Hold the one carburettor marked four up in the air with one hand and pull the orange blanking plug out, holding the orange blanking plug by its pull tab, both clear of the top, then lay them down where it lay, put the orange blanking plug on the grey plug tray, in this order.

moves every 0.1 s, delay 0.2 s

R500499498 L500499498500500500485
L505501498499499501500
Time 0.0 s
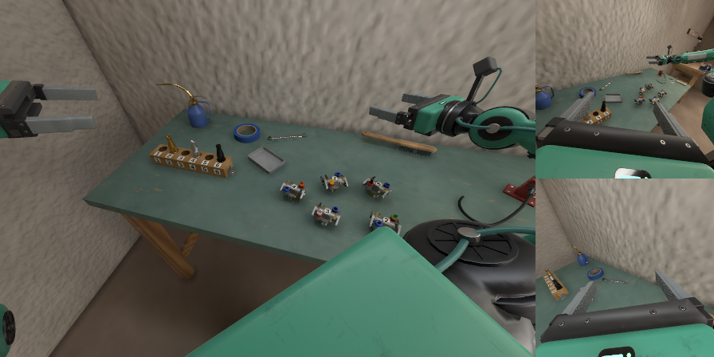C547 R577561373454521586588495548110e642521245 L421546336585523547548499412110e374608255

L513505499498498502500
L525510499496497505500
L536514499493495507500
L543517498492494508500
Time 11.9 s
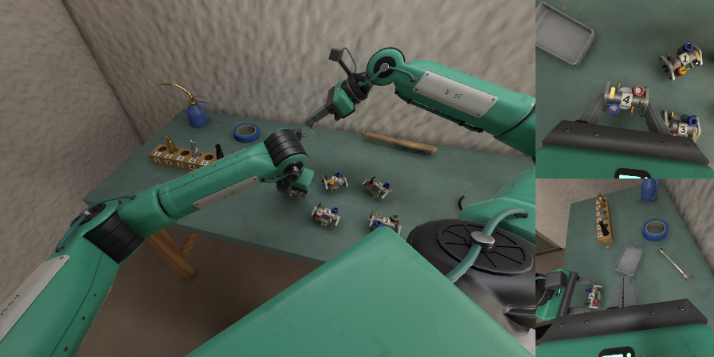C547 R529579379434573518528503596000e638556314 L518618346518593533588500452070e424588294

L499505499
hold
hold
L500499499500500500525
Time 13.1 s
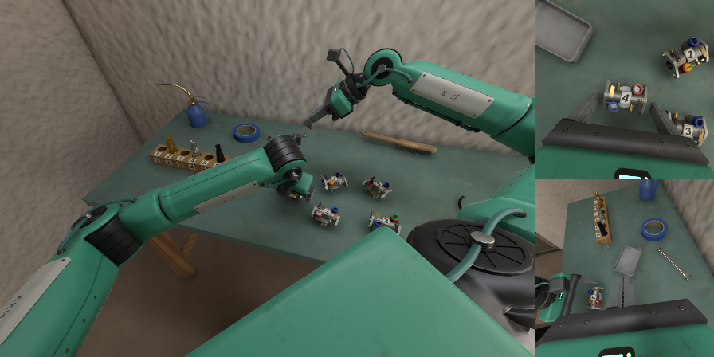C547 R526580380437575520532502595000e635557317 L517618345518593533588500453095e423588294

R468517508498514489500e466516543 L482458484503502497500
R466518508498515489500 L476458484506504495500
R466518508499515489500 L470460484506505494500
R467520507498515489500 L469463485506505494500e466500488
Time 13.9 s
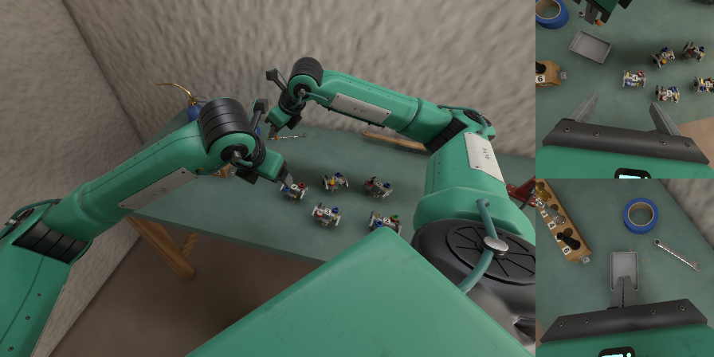C547 R501598387473591532566493575000e604569348 L499588334532585542583496445095e402583289

R495518500499508494500 L494493496
R498513499500506496500
R499507499
L500499499
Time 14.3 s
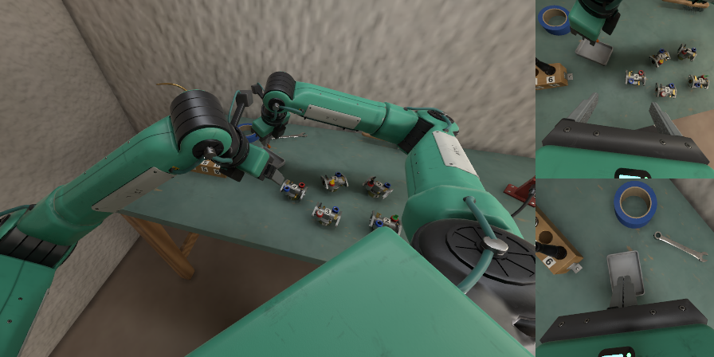C547 R498605388485593533573488567000e596572352 L496585333535584543582495443095e399582287

hold
hold
R499507502
R498517505
R498525506
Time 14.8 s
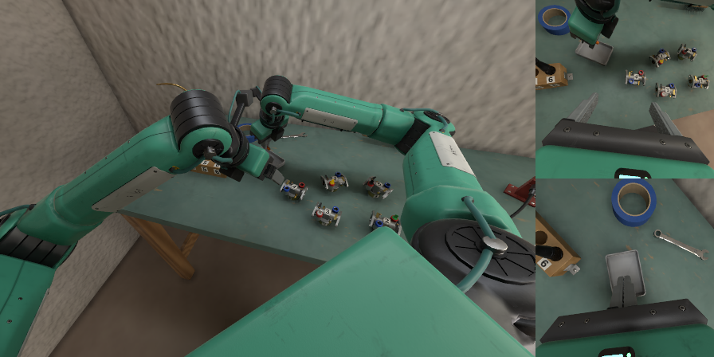C547 R498607388486593534574487566000e595573352 L496585333534584543582495443095e399582287

R499527506500500500500
R499524502e500506499
R499517500
R500511499
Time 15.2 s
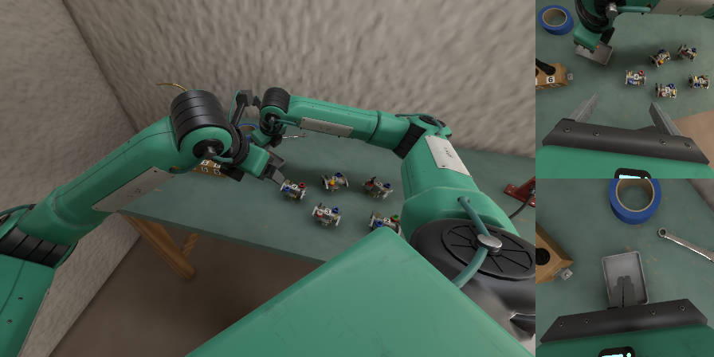C547 R498618391486593533574487566000e595576352 L496585333534584543582495443095e399582287

R500509499
hold
hold
hold
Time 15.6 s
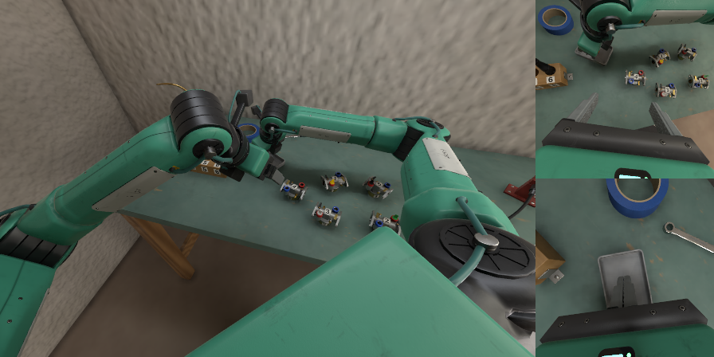C547 R498623391486593533574487566000e595577351 L496585333534584543582495443095e399582287

hold
hold
R500499499500500500518
hold
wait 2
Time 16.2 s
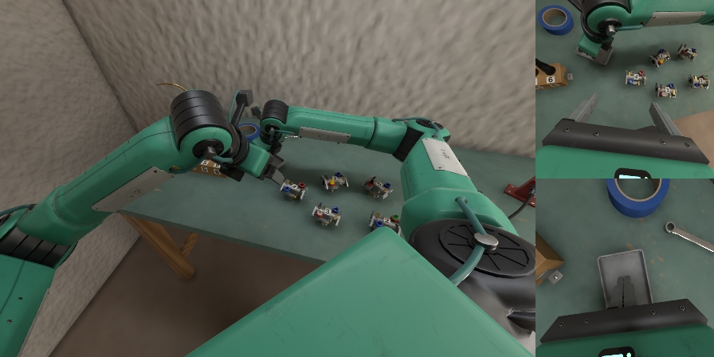C547 R498623391486593533574487566016e595577351 L496585333534584543582495443095e399582287

R500495497
R501487494
R503477491
R506468489
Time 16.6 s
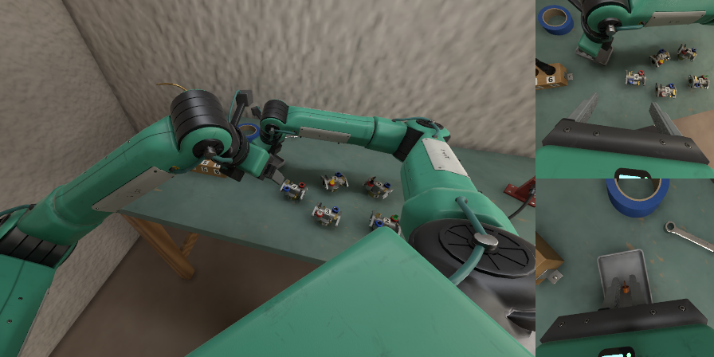C547 R498622390486593533574488566018e595577351 L496585333534584543582495443095e399582287

R510462492501500501540
R515457499504501503540
R520459506505501504540
R523462512506501505536
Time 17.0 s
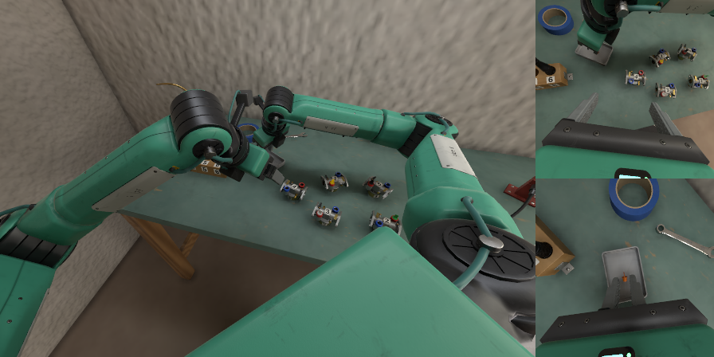C547 R501608388485593535574488566033e600572350 L496585333534584543582495443095e399582287

R523468514506501505500
R520473514505501504500
R515479511504500503500
R511486508503500502500
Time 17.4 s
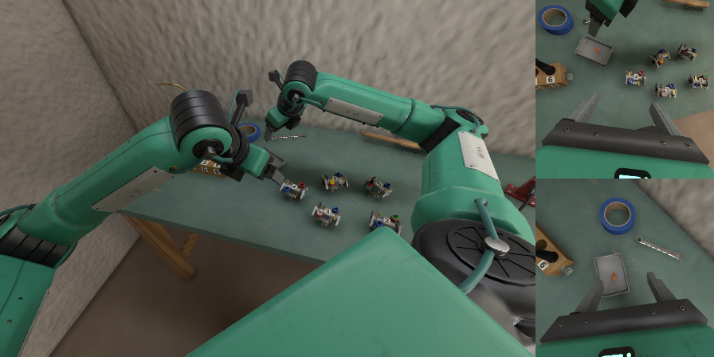C547 R509595392480589542576487564080e607568346 L496585333534584543582495443095e399582287

R506491504
R502495501
hold
R500499499
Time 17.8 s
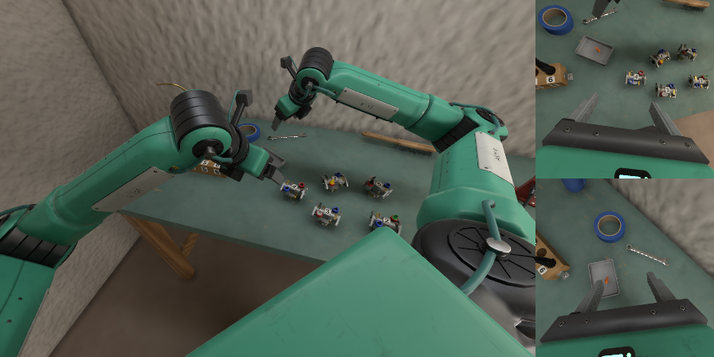C547 R514589396477586545577487563080e611566343 L496585333534584543582495443095e398582287

hold
hold
hold
hold
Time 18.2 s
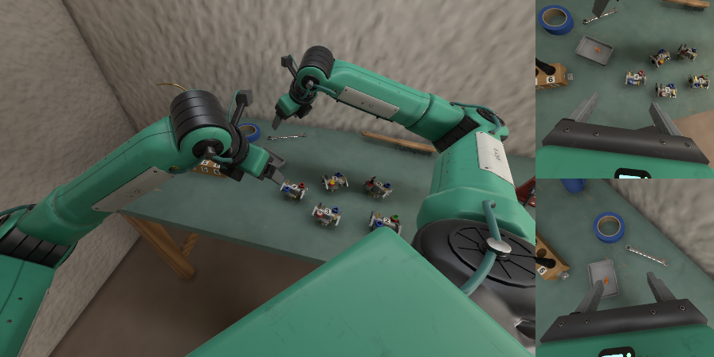C547 R514589396477586545577487563080e612566343 L496585333534584543582495443095e399582287

hold
hold
hold
hold
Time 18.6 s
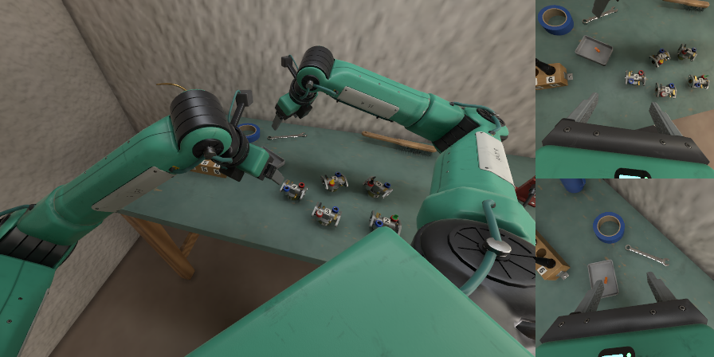C547 R514589396477586545577487563080e612566343 L496585333534584543582495443095e399582287

hold
hold
hold
hold
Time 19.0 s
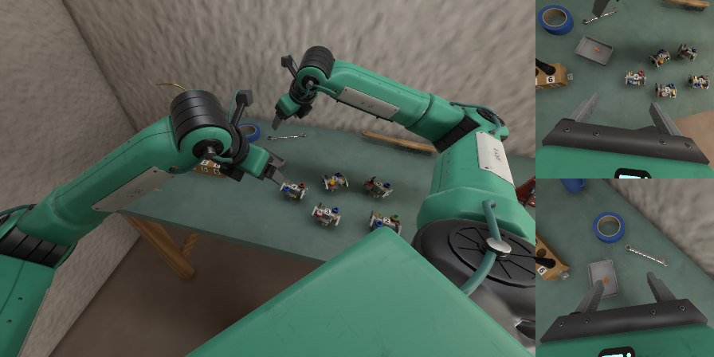C547 R514589396477586545577487563080e612566343 L496585333534584543582495443095e399582287

hold
hold
hold
hold
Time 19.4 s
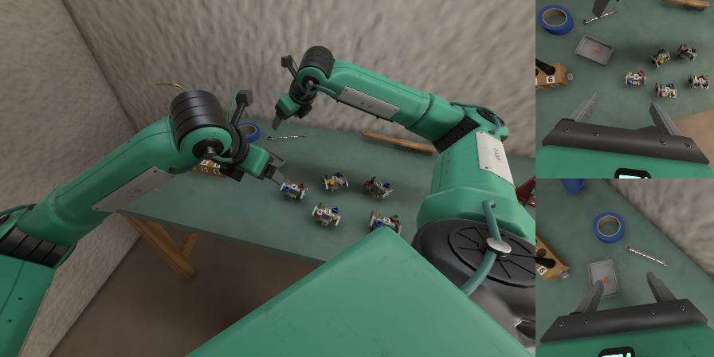C547 R514589396477586545577487563080e612566343 L496585333534584543582495443095e399582287

hold
hold
hold
hold
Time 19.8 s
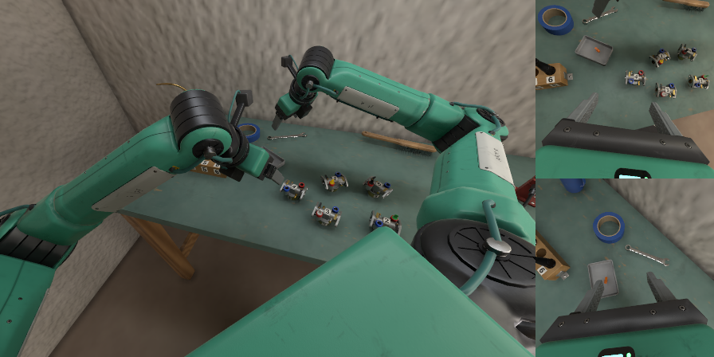C547 R514589396477586545577487563080e612566343 L496585333534584543582495443095e399582287

done
